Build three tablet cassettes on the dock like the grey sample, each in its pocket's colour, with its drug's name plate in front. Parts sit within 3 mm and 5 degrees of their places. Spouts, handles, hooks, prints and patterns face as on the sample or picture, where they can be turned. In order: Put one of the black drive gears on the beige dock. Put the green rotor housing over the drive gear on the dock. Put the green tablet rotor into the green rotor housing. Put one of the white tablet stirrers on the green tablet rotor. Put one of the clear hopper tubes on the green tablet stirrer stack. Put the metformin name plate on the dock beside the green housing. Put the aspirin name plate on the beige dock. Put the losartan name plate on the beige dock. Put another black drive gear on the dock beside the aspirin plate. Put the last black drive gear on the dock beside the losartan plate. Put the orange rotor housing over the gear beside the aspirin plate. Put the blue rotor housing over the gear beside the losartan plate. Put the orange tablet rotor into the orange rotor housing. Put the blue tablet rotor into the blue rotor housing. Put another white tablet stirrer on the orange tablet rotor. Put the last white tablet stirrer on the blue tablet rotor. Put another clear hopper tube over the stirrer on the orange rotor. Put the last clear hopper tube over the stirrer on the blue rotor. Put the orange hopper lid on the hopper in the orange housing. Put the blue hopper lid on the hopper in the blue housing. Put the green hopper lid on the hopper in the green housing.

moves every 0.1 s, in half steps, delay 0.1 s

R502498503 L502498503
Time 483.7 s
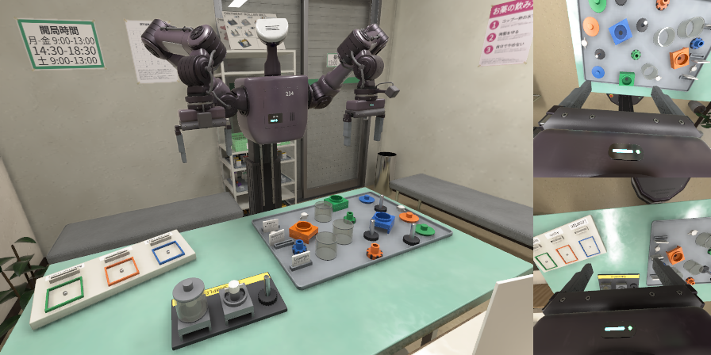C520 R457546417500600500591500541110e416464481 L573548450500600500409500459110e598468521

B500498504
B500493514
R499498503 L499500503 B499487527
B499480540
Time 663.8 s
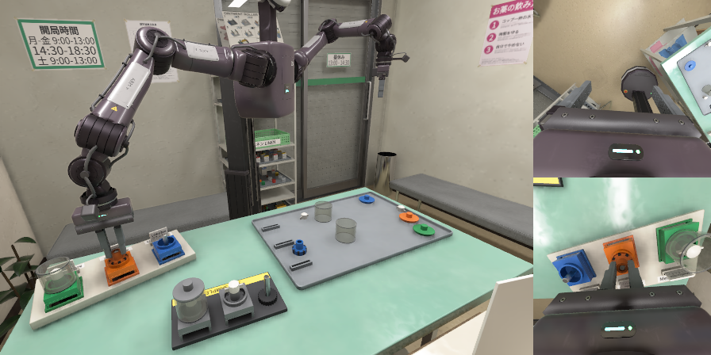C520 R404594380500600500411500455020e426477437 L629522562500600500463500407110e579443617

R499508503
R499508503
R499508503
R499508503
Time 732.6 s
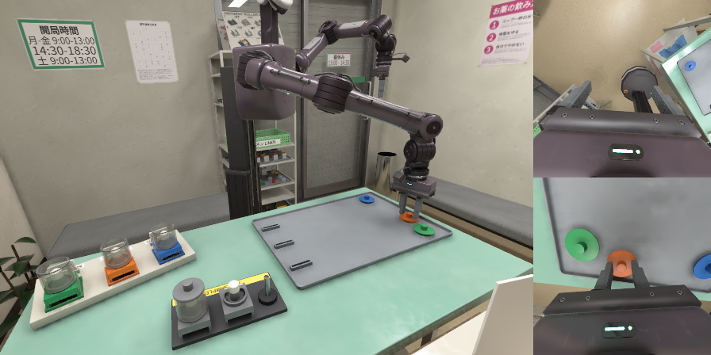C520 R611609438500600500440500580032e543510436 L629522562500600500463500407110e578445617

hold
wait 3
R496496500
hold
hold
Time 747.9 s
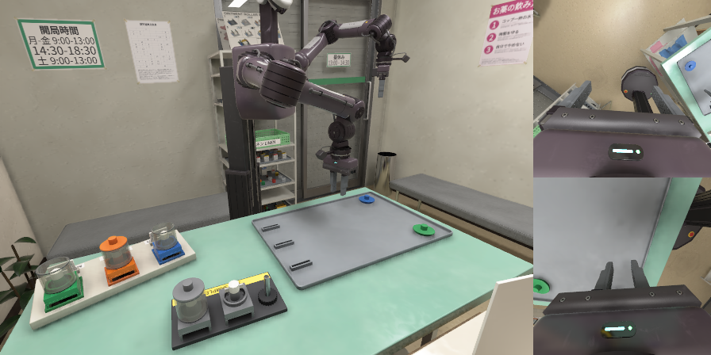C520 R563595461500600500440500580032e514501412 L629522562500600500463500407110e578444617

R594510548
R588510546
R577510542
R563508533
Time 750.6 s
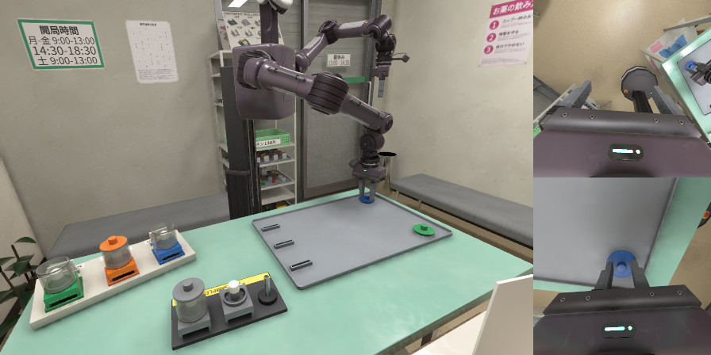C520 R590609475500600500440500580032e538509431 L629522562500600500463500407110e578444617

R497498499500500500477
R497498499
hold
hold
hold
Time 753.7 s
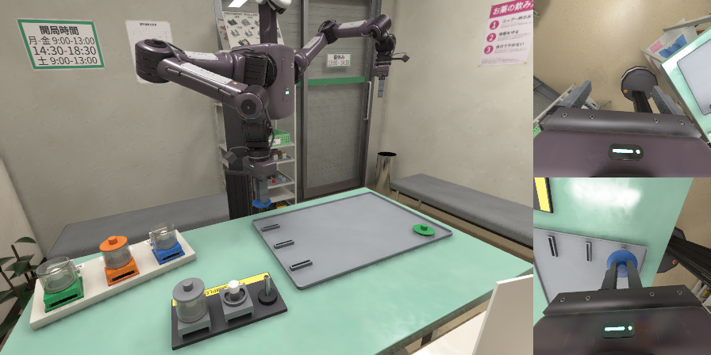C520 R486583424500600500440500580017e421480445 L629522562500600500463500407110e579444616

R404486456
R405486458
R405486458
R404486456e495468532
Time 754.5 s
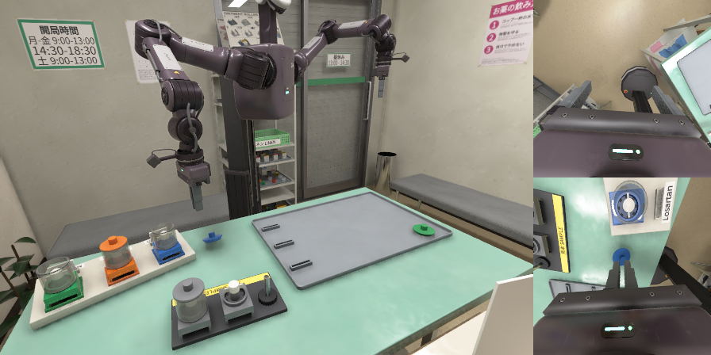C520 R444578405500600500440500580007e419463459 L629522562500600500463500407110e579444616

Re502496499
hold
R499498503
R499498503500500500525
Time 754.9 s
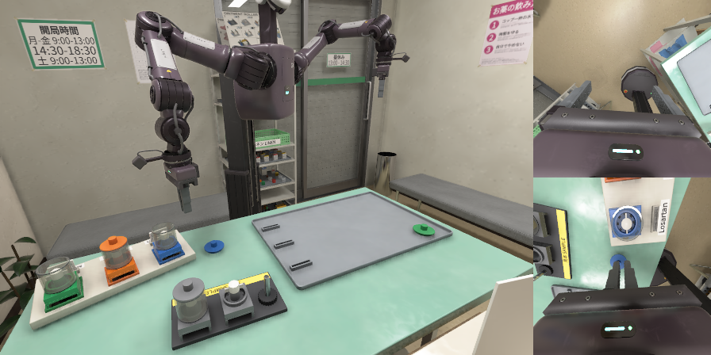C520 R442578404500600500440500580007e419463459 L629522562500600500463500407110e579444616

R510498506
R523500512e508488491
R543508519e514484480 L499500503
R558520525
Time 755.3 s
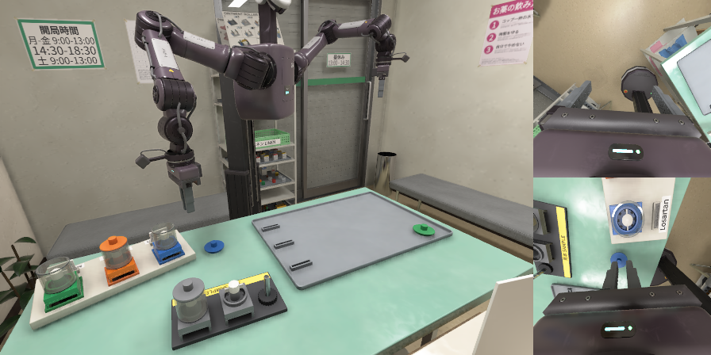C520 R444578405500600500440500580021e420462458 L629521562500600500463500407110e579444616

R549548521
R530572513
R513574506
R504560502
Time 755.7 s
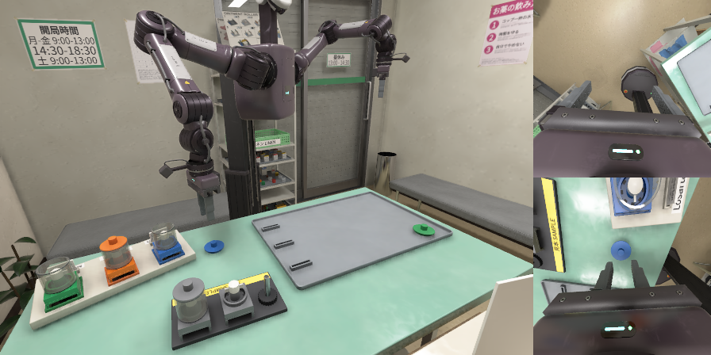C520 R455588409500600500440499580032e422466450 L629522562500600500463500407110e579444616

R501540502
R500522504
R498508505
hold
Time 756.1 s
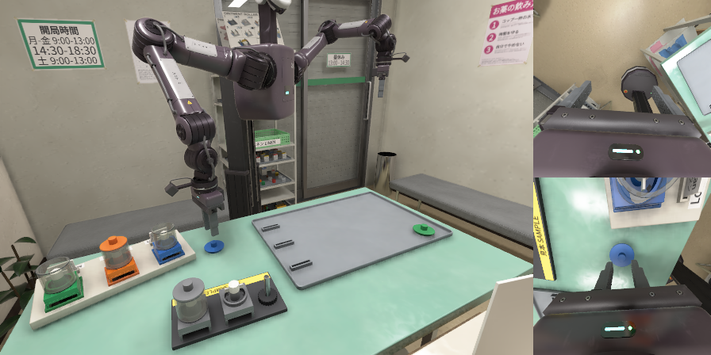C520 R455598409500600501440499580032e424471444 L629522561500600500463500407110e579444616

hold
hold
hold
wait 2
R500498504
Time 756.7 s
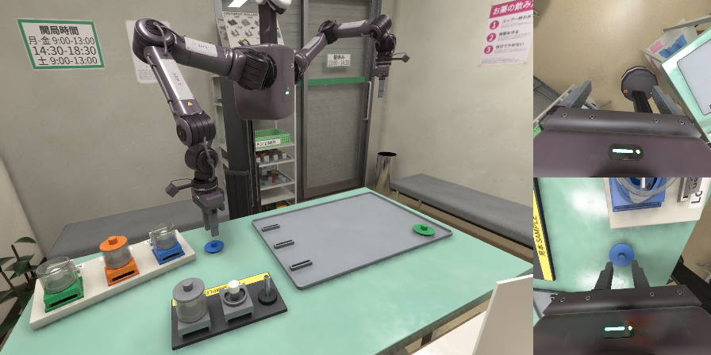C520 R455599409500600500440500580032e424471444 L629522562500600500463500407110e579444616

hold
hold
hold
R498508501e496510500
R497518499e497516495
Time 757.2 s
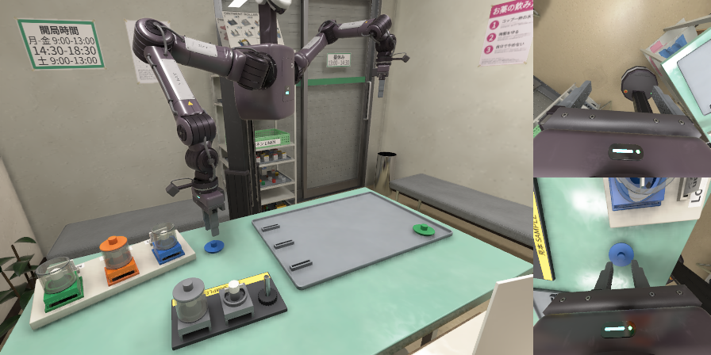C520 R456599409500600500440500580032e424471444 L629522562500600500463500407110e579444616

R498530501e505518484
R498536501
R498534501
R498526501498500501500
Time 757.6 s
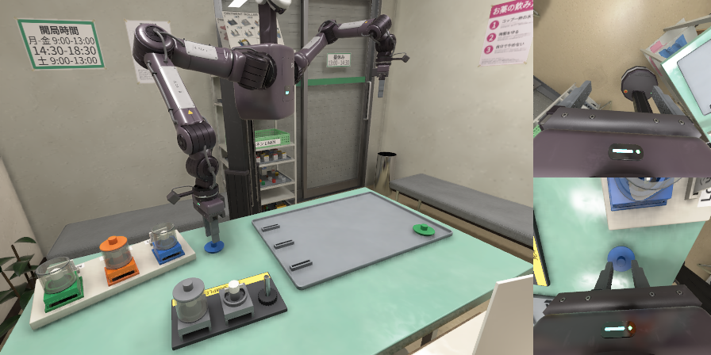C520 R455606409500600501440500580032e425476440 L629522562500600500463500407110e579444616

R499518503
R499510503
hold
hold
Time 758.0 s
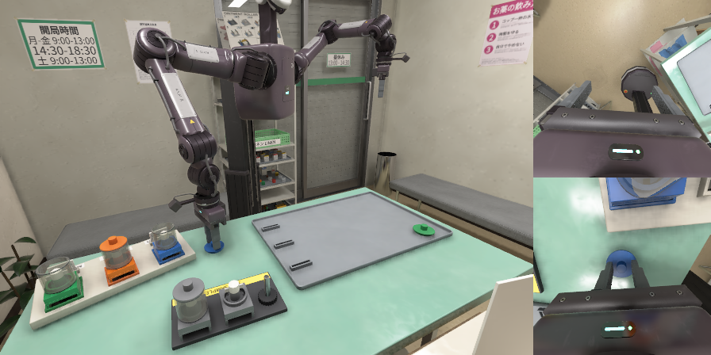C520 R456610409500600500440500580032e426477438 L629522562500600500463500407110e579444616

hold
R498498504500500500477
hold
hold
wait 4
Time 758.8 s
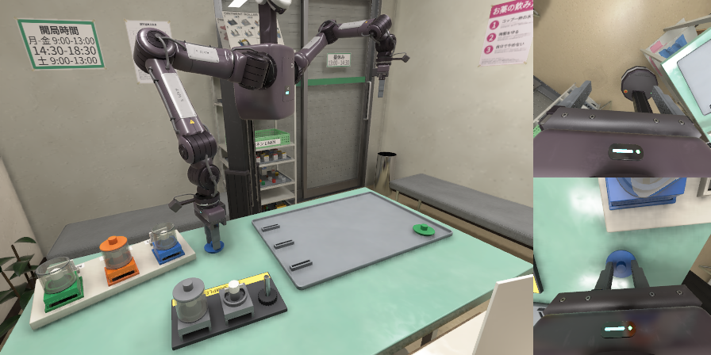C520 R455610409500600500440500580024e426477438 L629522562500600500463500407110e579444616

hold
hold
hold
R499492503
R499476503
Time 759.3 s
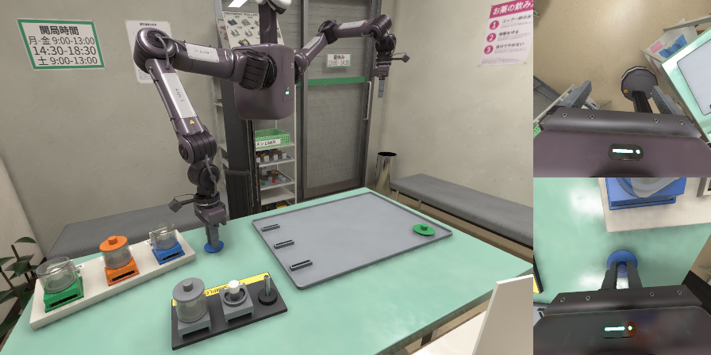C520 R455609409500600500440500580017e425477438 L629522561500600500463500407110e579444616

R498452501
R497424499e483460542
R491404500e480452557
R483396498
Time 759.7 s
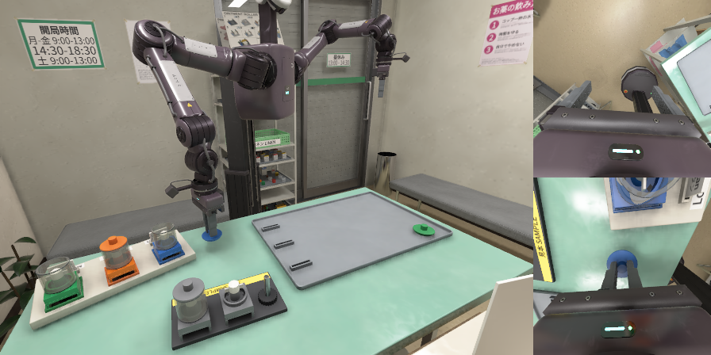C520 R455597408500600500440500580017e423472444 L629522561500600500463500407110e579444616

R472398491
R454410484
R433442476e512454525
R416488465e511478499
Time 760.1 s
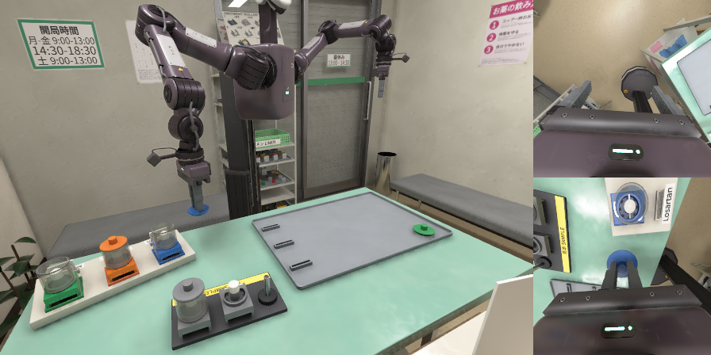C520 R445575405499600500440500580017e423457457 L629522562500600500463500407110e579444616

R413518464
R423528470
R443522480
R466512489
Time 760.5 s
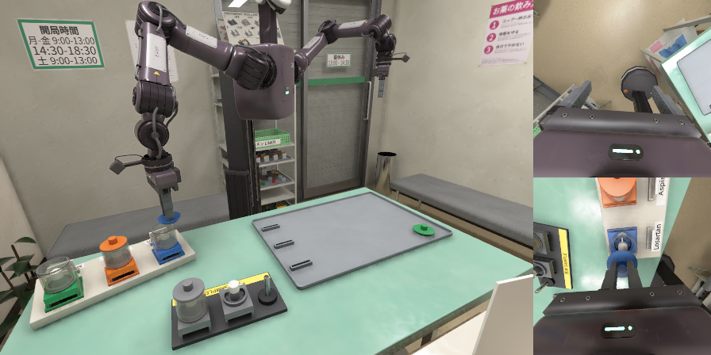C520 R429580398500600500440500580017e423459453 L629521561500600500463500407110e579444616

R484504495
R493502499
R497500502
R497500502
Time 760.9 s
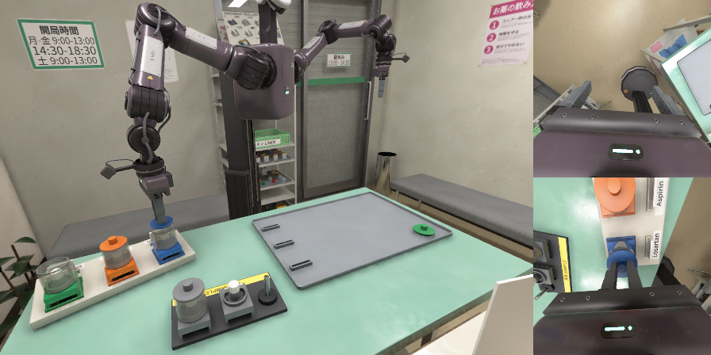C520 R427581397500600500440500580017e423460453 L629522562500600500463500407110e579444616

hold
hold
hold
R501500502
R503504501
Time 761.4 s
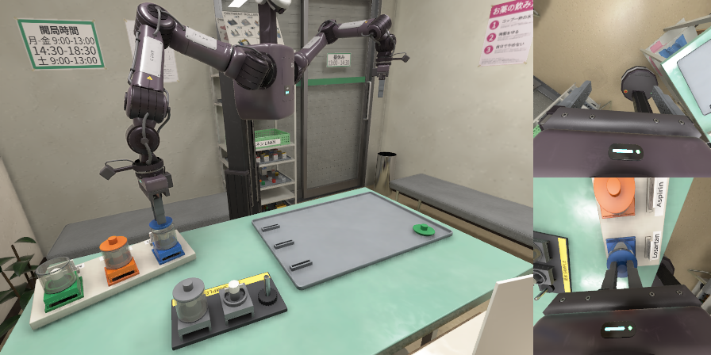C520 R426582397500600500440500580017e423460452 L629522561500600500463500407110e579444616

R503508501
R499508503
R498508504
R499508503
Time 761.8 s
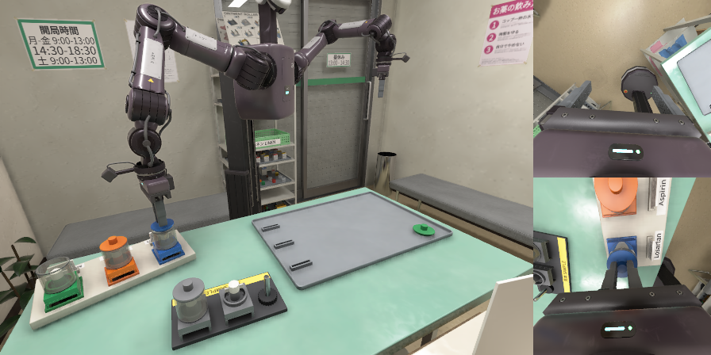C520 R427583397500600500440500580017e423461451 L629522561500600500463500407110e579444616

R499508503
R499508503
R499510503
R499512503
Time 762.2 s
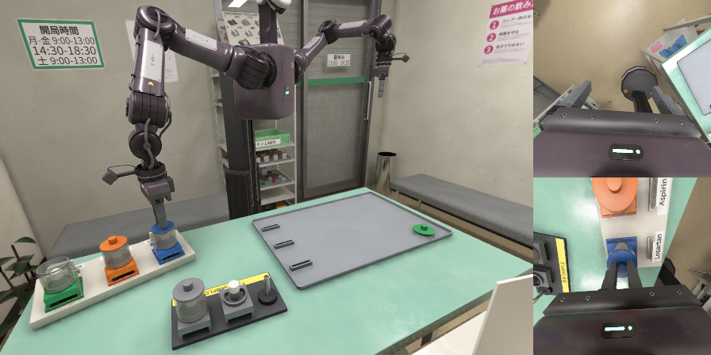C520 R427585397500600500440500580017e423462451 L629522562500600500463500407110e579444616

R499512503
hold
hold
R499506503502500499515
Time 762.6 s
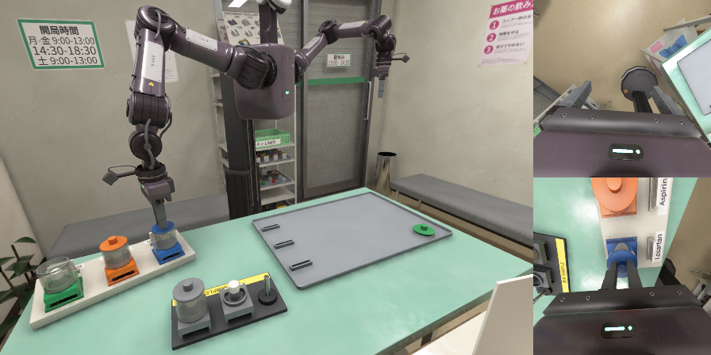C520 R427585397499600499440500580017e423462450 L629522562500600500463500407110e579444616

R499500503
R499498503
hold
hold
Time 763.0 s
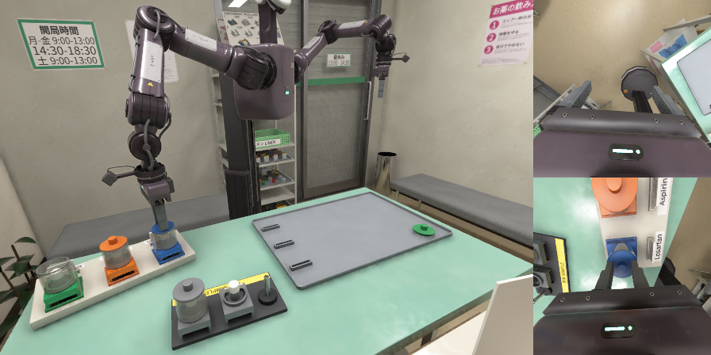C520 R427585397500600500440500580032e423462451 L629522561500600500463500407110e579444616

R499494503
R499482503
R501468502
R509442504
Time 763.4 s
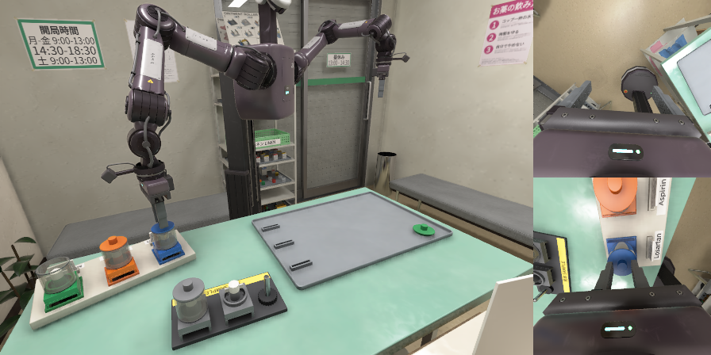C520 R427582397500600500440500580032e423461451 L629522562500600500463500407110e579444616

R525424507e505462534
R557438511
R586466513
R599492513
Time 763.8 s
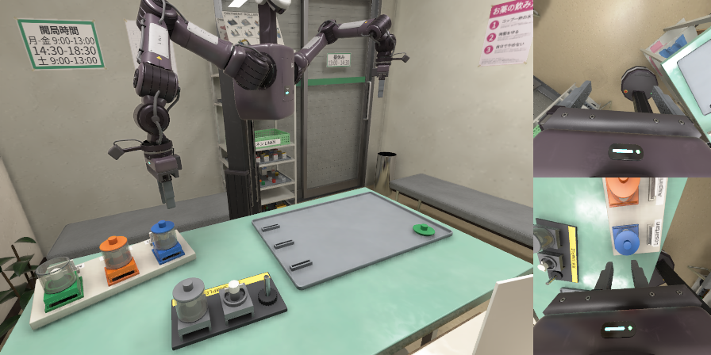C520 R436570398500600500440500580032e424454457 L629522562500600500463500407110e579445616

R602510513
R604518512
R602518513499500498500
R601518516
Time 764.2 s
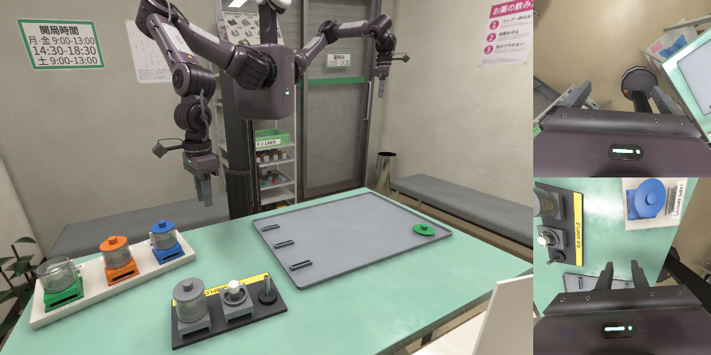C520 R459572400500600500440500580032e426456451 L629522561500600500463500407110e579444616

R604516517
R603516515e525540435
R602518513e530546432
R603518515
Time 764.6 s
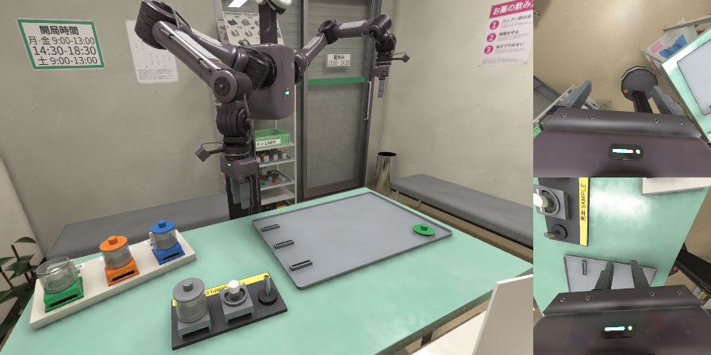C520 R482576403500600500440500580032e430462439 L629522562500600500463500407110e579444616

R603516515
R603516515
R603516515
R602516513
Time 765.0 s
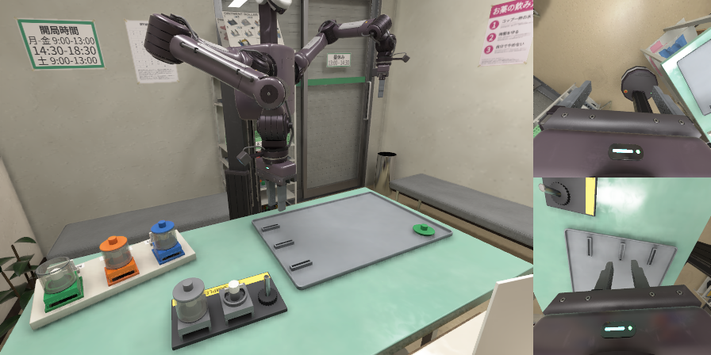C520 R508580406500600500440500580032e444476420 L629522562500600500463500407110e579444617

R602516513
R601516516
R601516516
R603516515
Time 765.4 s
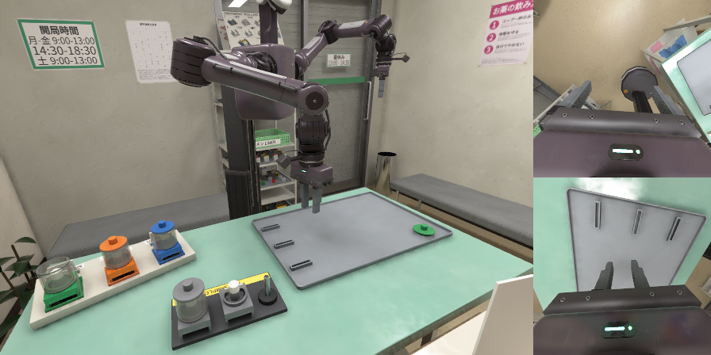C520 R528584409500600500440500580032e457487412 L629522561500600500463500407110e579444617

R603516515
R603516515e601552488
R601516516e604542496
R603516515e605526503
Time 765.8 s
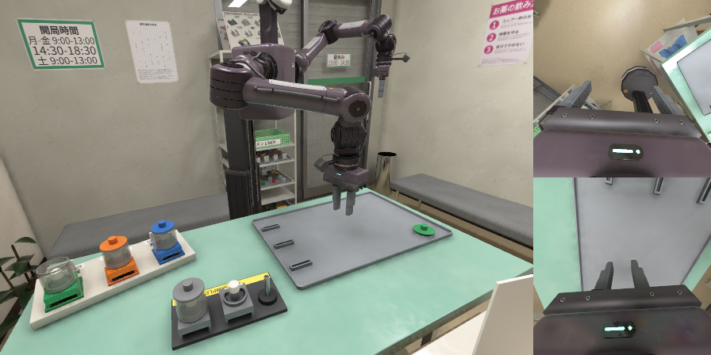C520 R552588412500600500440500580032e478501407 L629522562500600500463500407110e578444617

R601518516500500500500e611508508
R602516513e615494515
R602516513e615488524
R602514513e614488534
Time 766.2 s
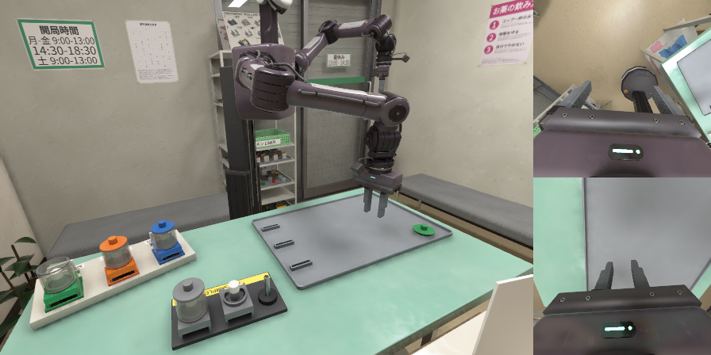C520 R578593415499600500440499580032e508502410 L629522562500600500463500407110e578444617

R602514513
R600514514
R597516514
R585514512
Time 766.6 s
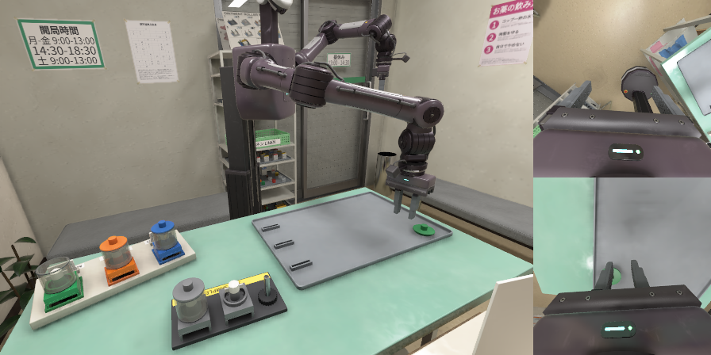C520 R598596417499600500440499580032e525503418 L629522562500600500463500407110e578444617

R568512510
R545508507
R525502504
hold
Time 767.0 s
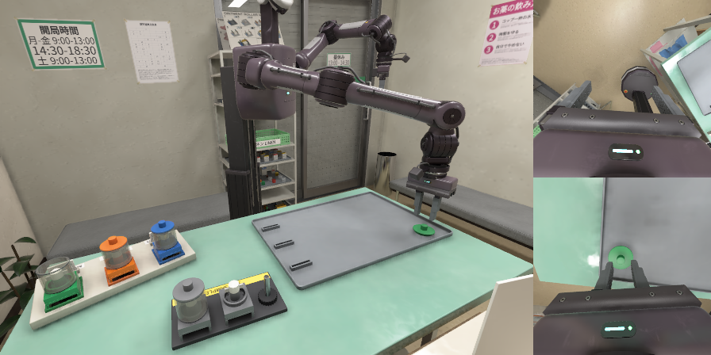C520 R612599419500600500440500580032e543505435 L629522562500600500463500407110e578444617

R497498499
hold
hold
hold
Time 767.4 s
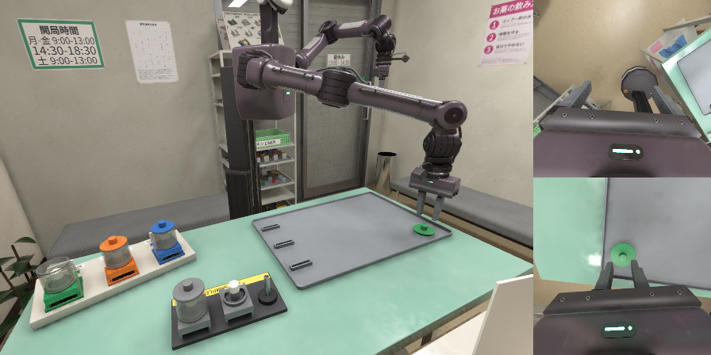C520 R613599419500600500440500580032e546506439 L629522562500600500463500407110e578444617

hold
R490498503
R488496502
R488496502
hold
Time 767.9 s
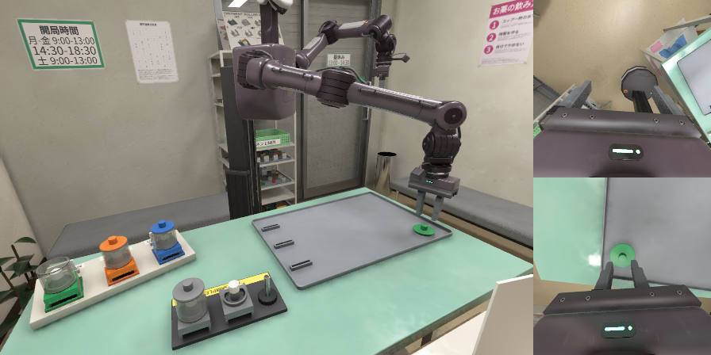C520 R613599419500600500440500580032e545505437 L629522562500600500463500407110e578444617

hold
hold
R495514503
R496528505
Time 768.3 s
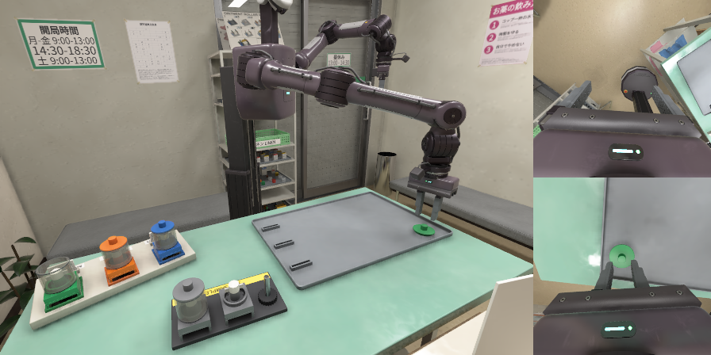C520 R612598419500600500440500580032e544505436 L629522562500600500463500407110e578444617

R496536505
R495538503
R492528502e520520544
R493514504e510512526
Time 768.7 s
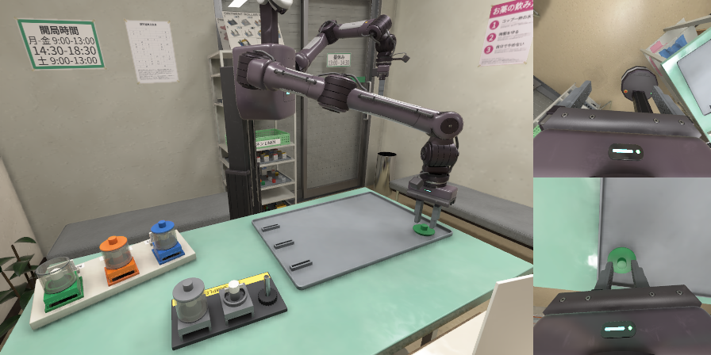C520 R613608419500600500440500580032e549511446 L629522562500600500463500407110e578444617

R492504502e506506515
Re503504510
hold
hold
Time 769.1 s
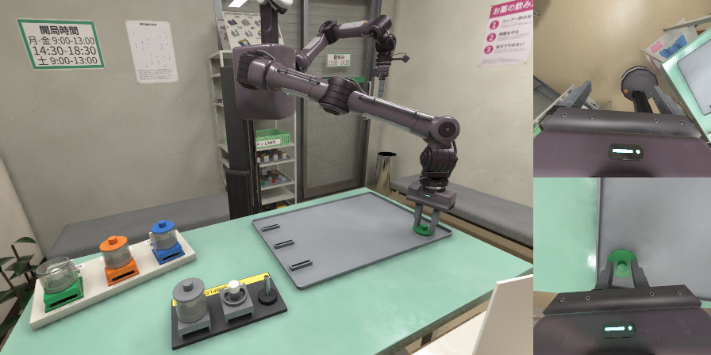C520 R613609419500600500440500580032e549511447 L629522562500600500463500407110e578444617

hold
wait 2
R489494504
hold
hold
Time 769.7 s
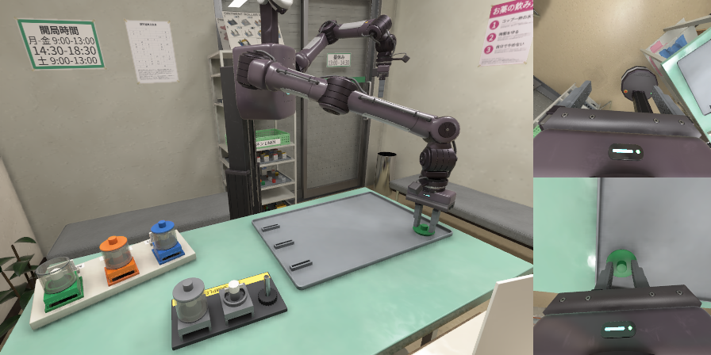C520 R613609419500600500440500580032e548511445 L629522562500600500463500407110e578444617

hold
hold
R492496502500500500477
hold
hold
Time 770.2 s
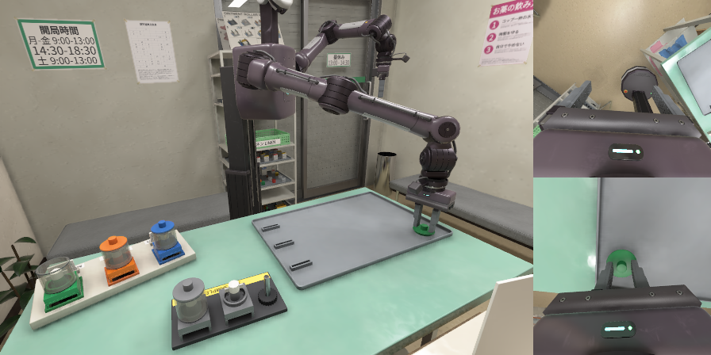C520 R613609419500600500440500580032e549511446 L629522562500600500463500407110e578444617

hold
hold
hold
R489492504
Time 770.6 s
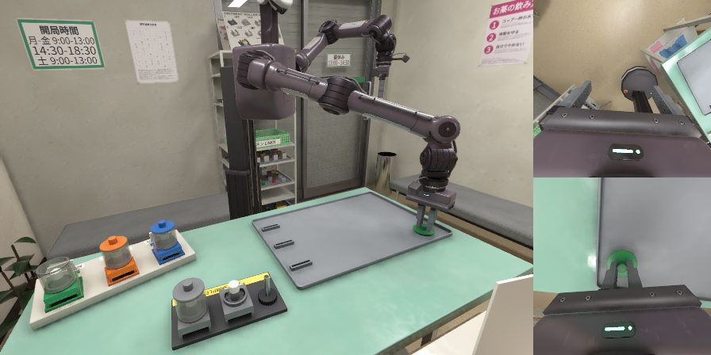C520 R613609419500600500440500580017e549511446 L629522562500600500463500407110e578444617

R486478503
R470466496
R451464491
R440464488
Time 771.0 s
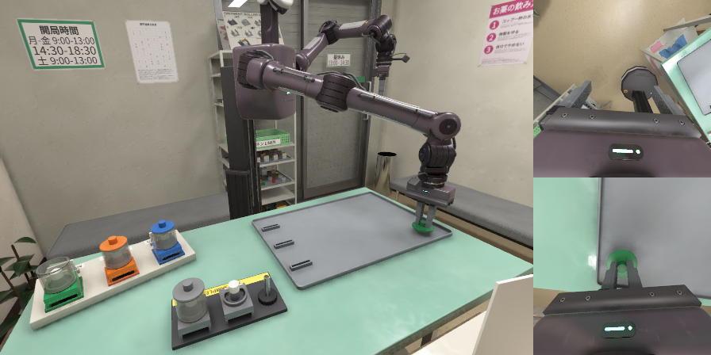C520 R609604418500600499440500580017e539506431 L629522562500600500463500407110e578444617

R426468487
R410474484
R400480481
R399486479
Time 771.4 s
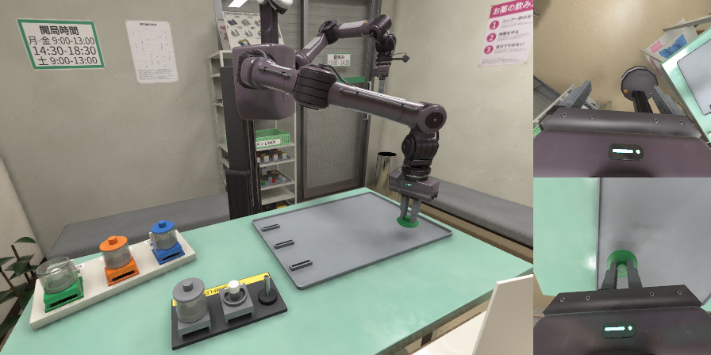C520 R595598415500600499440501580017e525504418 L629522562500600500463500407110e578444617

R409488481
R424490483
R446494489
R465496495
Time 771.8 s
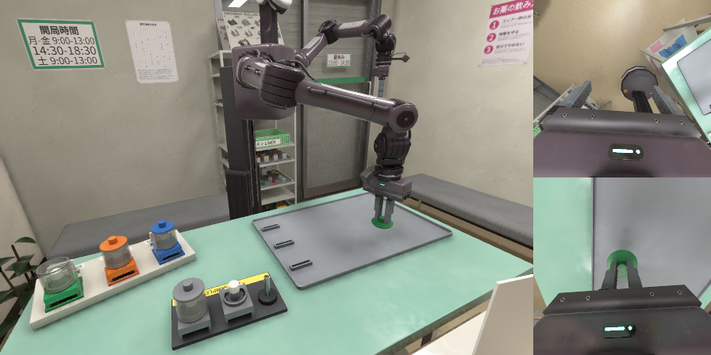C520 R575596410500600500440500580017e506501410 L629522562500600500463500407110e578444617

R483496498
hold
hold
hold
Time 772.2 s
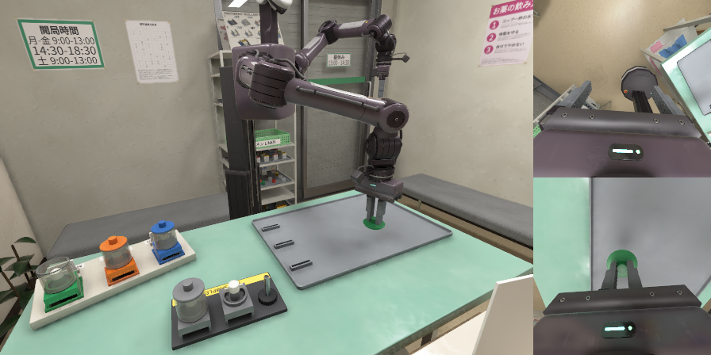C520 R571595409500600500440500580017e501501408 L629522562500600500463500407110e578444617

hold
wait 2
R503500501
R504500500
hold
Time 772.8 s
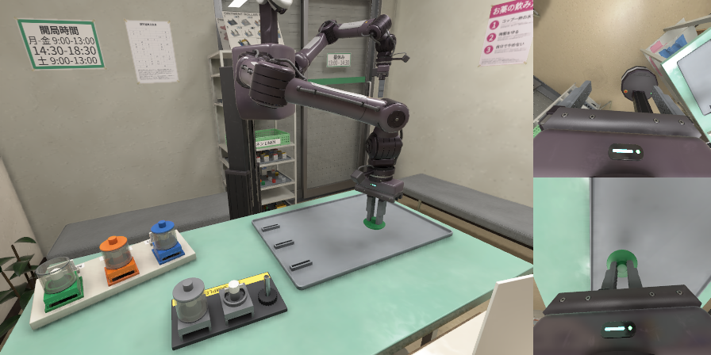C520 R571595409500600500440500580017e502501409 L629522562500600500463500407110e578444617

R499498503
hold
hold
B498498498
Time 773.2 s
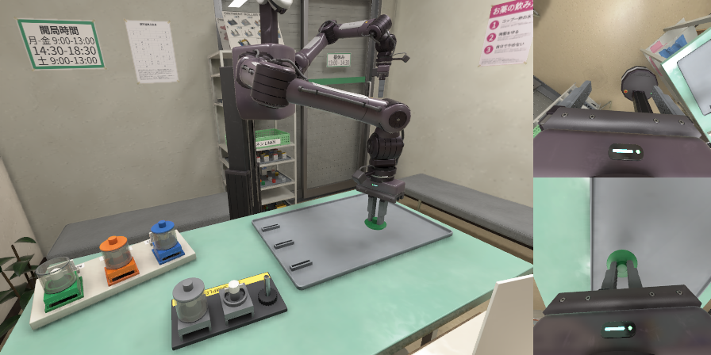C520 R571595409500600500440500580017e502501409 L629522562500600500463500407110e578444617

B491490488
B480479474
B470470463
B466466459
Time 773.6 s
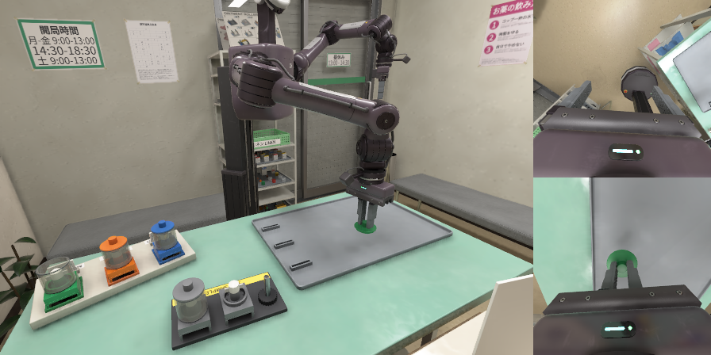C520 R554595400499600500445500584017e482501404 L622523549499600500457499410110e573444607

R486500496501500497500 B469468461
R499498503 B477476471
R514498508 B488488485
hold
